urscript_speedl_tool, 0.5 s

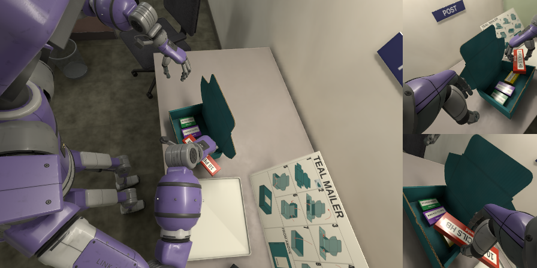R 59 690 240, 0 100 0, 74 0 68, 39, tips 16 20 124, 21 74 125, 4 74 125, -13 73 122. L -47 604 524, -2 98 -17, -100 0 10, 40, tips 16 -19 124, 21 -74 125, 4 -74 125, -13 -75 122. Base. Camera 810, 8 91 41, 100 -9 0

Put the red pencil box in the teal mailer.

speedl(in_tool([0.173, 0.088, 0.012, 0.00, 0.00, 0.69]), a=5) # right
rq_move(190) # right
set_thumb([-0.002, 0.001, -0.002]) # right
set_index([0.000, 0.000, 0.000]) # right
set_middle([0.000, 0.000, 0.000]) # right
set_ring([0.000, 0.000, 0.000]) # right
speedl(in_tool([0.000, 0.000, 0.000, 0.00, 0.00, 0.00]), a=5) # left
rq_move(149) # left
set_thumb([0.000, 0.000, 0.000]) # left
set_index([0.000, 0.000, 0.000]) # left
set_middle([0.000, 0.000, 0.000]) # left
set_ring([0.000, 0.000, 0.000]) # left
set_base([0.000, 0.000, 0.000])
